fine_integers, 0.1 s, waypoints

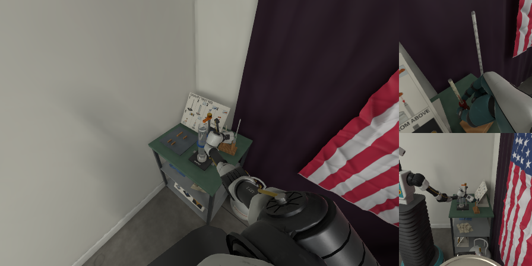R 544 -591 154, 64 -42 -64, -54 -84 0, 5, tips 15 32 124, 16 61 126, 6 43 75, -10 40 66, -21 39 60. Base. Head -33 42. Camera 62 -51 799, 62 -41 -67, -55 -84 0
54441,-59080,15375,25400,-7554,11888,540,1548,3173,12443,1591,6105,12563,612,4321,7458,-1006,4031,6634,-2085,3872,5984,0,0,0,-5818,7327

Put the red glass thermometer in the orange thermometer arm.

54404,-59029,15413,25397,-7553,11897,283,1448,3173,12443,1591,6005,12563,603,4323,7491,-1013,4040,6669,-2053,3873,5982,46,2,-5,-5717,7324
